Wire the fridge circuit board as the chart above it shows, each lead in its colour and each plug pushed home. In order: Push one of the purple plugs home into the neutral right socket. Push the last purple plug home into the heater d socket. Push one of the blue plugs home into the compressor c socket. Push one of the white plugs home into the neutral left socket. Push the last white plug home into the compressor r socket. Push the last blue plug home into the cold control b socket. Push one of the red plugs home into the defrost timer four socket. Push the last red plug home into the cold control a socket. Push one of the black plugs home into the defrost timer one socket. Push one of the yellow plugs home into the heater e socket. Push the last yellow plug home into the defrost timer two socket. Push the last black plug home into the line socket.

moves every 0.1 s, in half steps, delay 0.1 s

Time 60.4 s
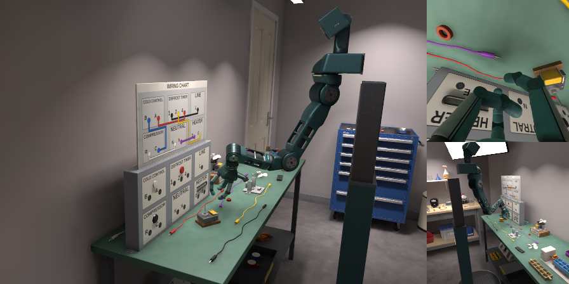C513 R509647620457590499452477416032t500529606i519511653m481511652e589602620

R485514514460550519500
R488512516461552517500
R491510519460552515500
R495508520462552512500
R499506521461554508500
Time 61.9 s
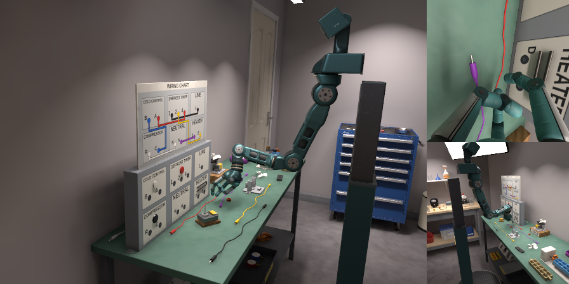C513 R510652635440580500448461576032t500530606i519511653m481511652e600606633

R524498506457548485500
R526496503454546483500
R525492500454544481500
R526486497451542480500
R527482493451538480500
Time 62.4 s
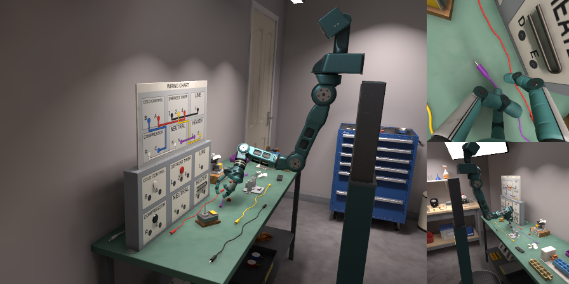C513 R516651636450586490481500598032t500530606i519511653m481511652e604607635

R527478491449536478500
R526474489449536478500
R526468489446532477500
R522466490444528478500
R507472496444526478500
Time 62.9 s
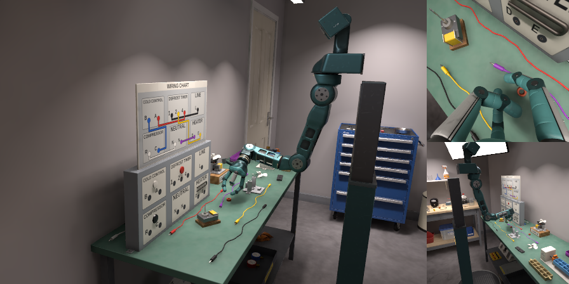C513 R524643632461583461521550584032t500530606i519511653m481511652e608608637

R491486505449522480500
R469518515466512488500
R458548520484504496500
R467554515498502499500
R485544506
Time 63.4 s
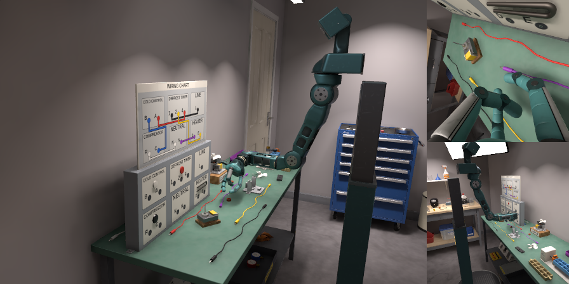C513 R519647634463571440538570560032t500530606i519511653m481511652e600604644

R496526501
hold
hold
hold
hold
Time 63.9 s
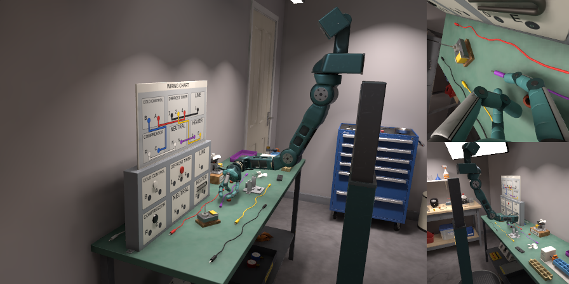C513 R518651634463572441538569561032t500529606i519511653m481511652e599604644

R493508489
R488514476
R486518473500498500500
R489520474
R490522480
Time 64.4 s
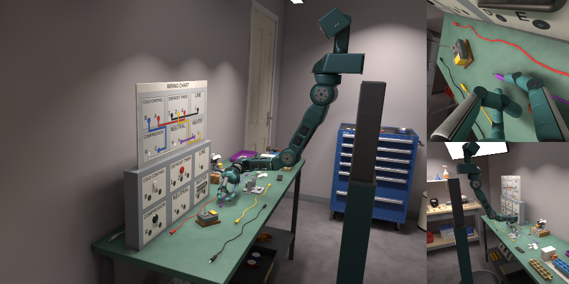C513 R516654631464572441538569561032t500530606i519511653m481511652e597603644

R494524485
R496522493
R499520496
R500512500
R502508499500500500500
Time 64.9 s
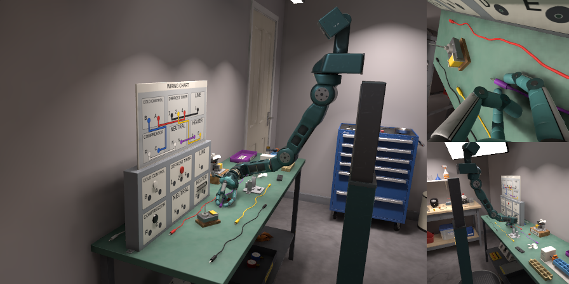C513 R514659627464572441538570561031t500530606i517510652m482510652e594602644

Ri503502501m498501502
Ri505503502m497502503
Ri493496502m509495502
Ri482489492m521488487
hold
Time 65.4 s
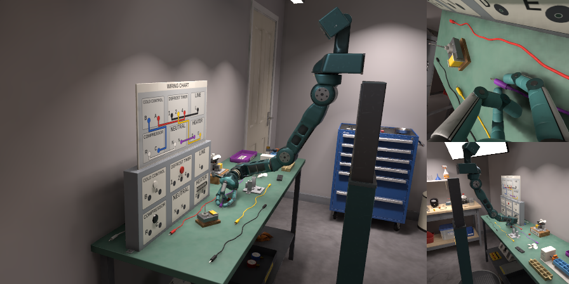C513 R514659627463572440537570561029t500529606i517510652m484509653e594602644

Ri489495494m516492488
Ri489496495m514493491
Ri489496495m512494493
Ri489496495
Ri489497495
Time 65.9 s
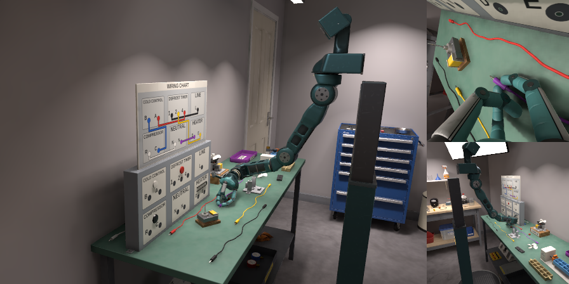C513 R514660627463572441537570561021t500529606i513507652m490506649e594602644

Ri489497495
Ri490497495
hold
hold
R500502500
R500500500
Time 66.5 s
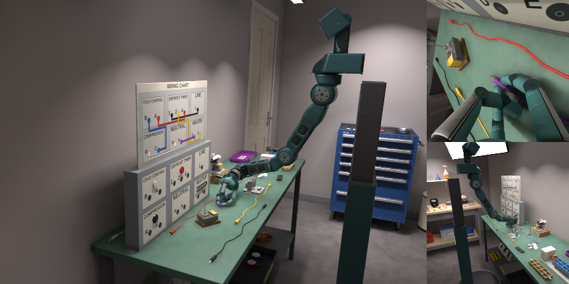C513 R514660627463572441537570561021t500530606i513508652m490506649e594602644

R500494500
R500488500
R500474500
R502460499
R502448499
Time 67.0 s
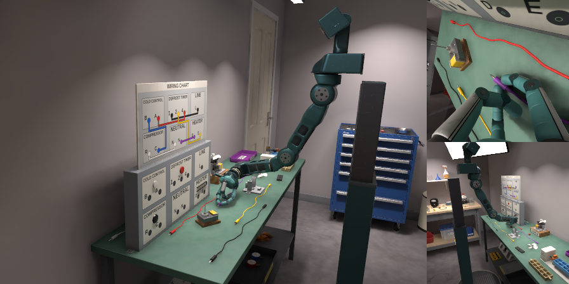C513 R514656627464572441538569561021t500530606i514508652m491505649e597603642

R500440500
R500446500
R500462500
R500480500
hold
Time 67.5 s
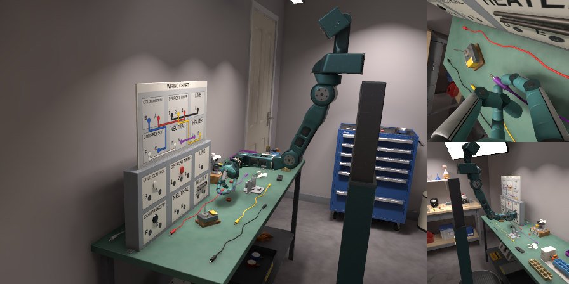C513 R514643627464572441538569561021t500530606i514508652m491505649e599605641

hold
hold
R497502497499512504500
R494504493498526507500
R494504491496540509500
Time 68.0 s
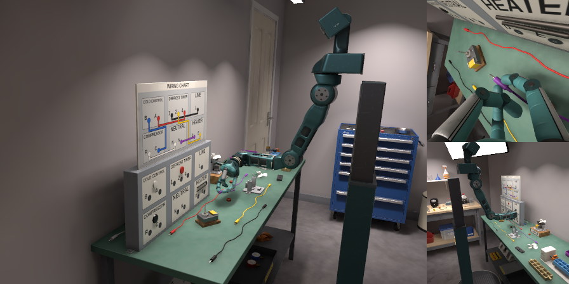C513 R514643627459571443540570559021t500530606i514508652m491505649e604606638

R493500489494548510500
R493502489492550508500
R489502490491548506500
R488502493493546504500
R488502495492546502500
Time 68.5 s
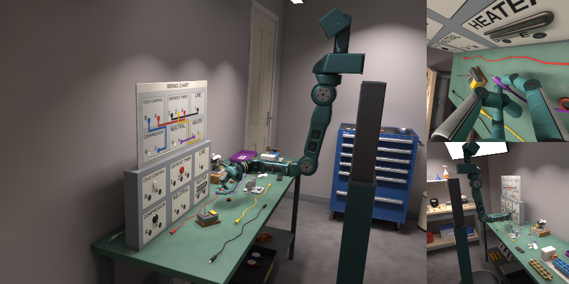C513 R511644625436565460554576536021t500530606i514508652m491505649e618610630

R491504496491544498500
R491504496491544498500
R488504495493542496500
R490506494492542494500
R486502495492542494500
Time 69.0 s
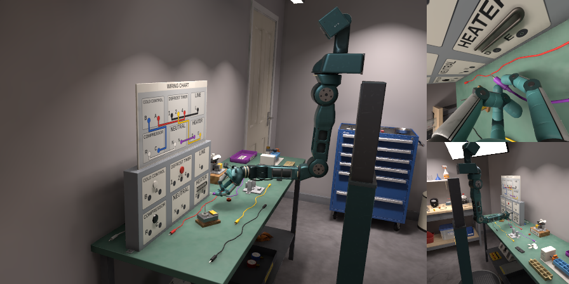C513 R508645624425564483564576506021t500530606i514508652m491505649e627610627

R486504495492544492500
R486504495493546489500
R488508495492546486500
R484512494491548484500
R478516495491548482500
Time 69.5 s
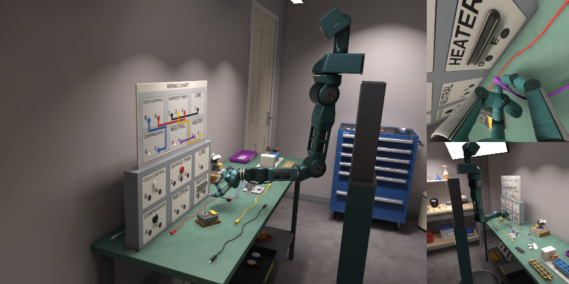C513 R504647623431572511566569470021t500530606i514508652m491505649e618610625

R466520505494532487500
R460522515498516492500
R473514514
hold
hold
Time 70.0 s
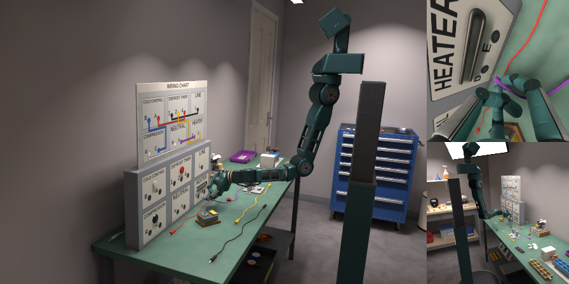C513 R497651624440577521564562454021t500530606i514508652m491505649e606608621

hold
hold
hold
hold
R496496507498504501500
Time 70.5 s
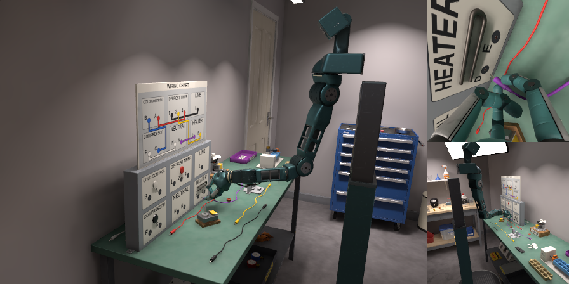C513 R497651625440577521564562454021t500530606i514508652m491505649e606608621

R491492513498506499500
R488494509
R488500503500502500500
R490504501
R492504500
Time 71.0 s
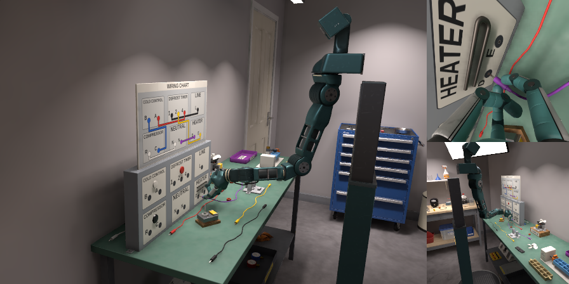C513 R494650626441578522563561452021t500530606i514508652m491505649e602607621

R494502502
R494500502
R494500502
R494500502
hold
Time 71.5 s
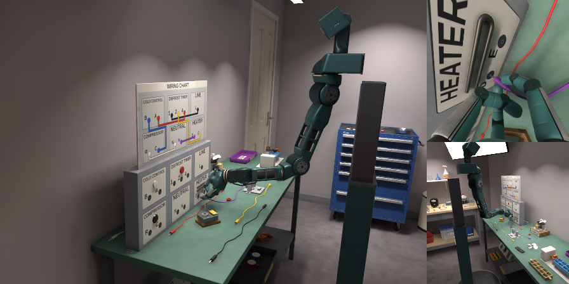C513 R493651627441578522563561452021t500530606i514508652m491505649e601606621

R497498503
hold
hold
hold
hold
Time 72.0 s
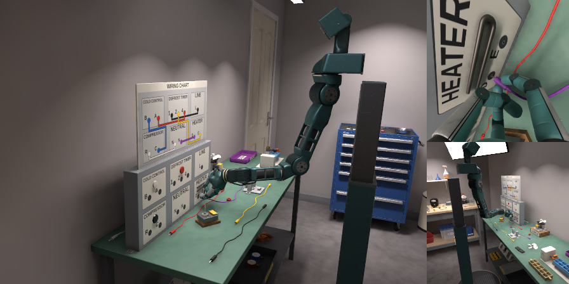C513 R492651627441578522563561452021t500530606i514508652m491505649e601606621

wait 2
R496500501
R492500502
R489500505
R488500507
R488502509
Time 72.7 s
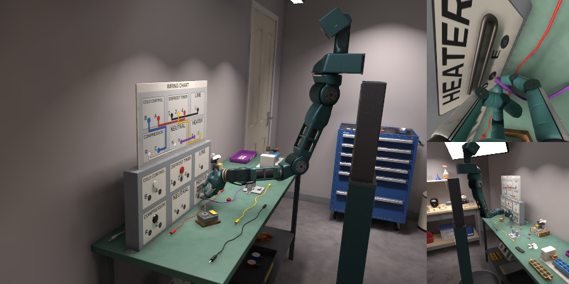C513 R491651627441578522563561452020t500529606i513508651m491505649e600606620

R488502507
R488500507
R488500507
R493502504499500498500i494496497m507496495
hold
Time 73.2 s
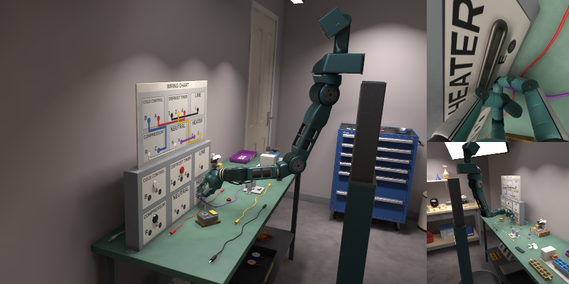C513 R488651629441578522563561452012t500530606i509505649m497502645e597605621

R500500500500500500500
hold
hold
hold
hold
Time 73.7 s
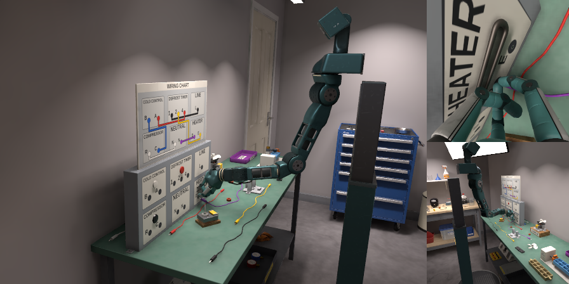C513 R488651629441578522563561452012t500529606i509505650m497502645e597605621

hold
hold
Ri507504503m495503506
Ri510506503m484509508
Rm480512508
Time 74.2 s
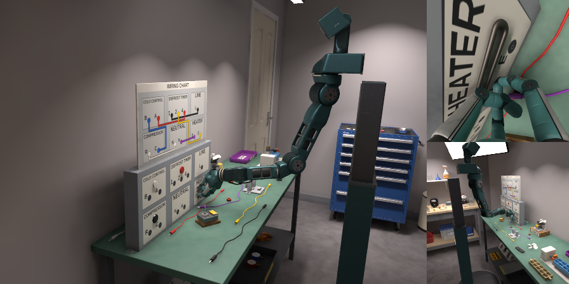C513 R488651629441578522563561452013t500530606i510505650m497502645e597605621

Rm480512507
R498502501m487508503
Rm498501500
Rm504498499
Rt500499501m506497498
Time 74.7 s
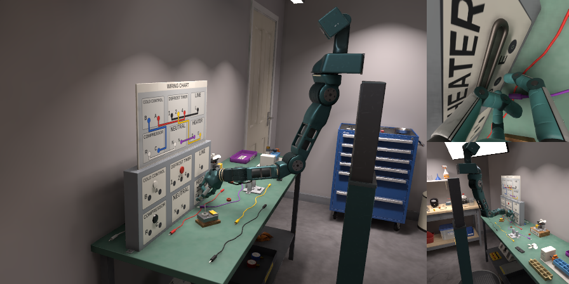C513 R488651629442578522563561452037t500530606i519511653m475514654e597605621

Rt500500501
hold
hold
R522494488502490499500
R545488474506478500500
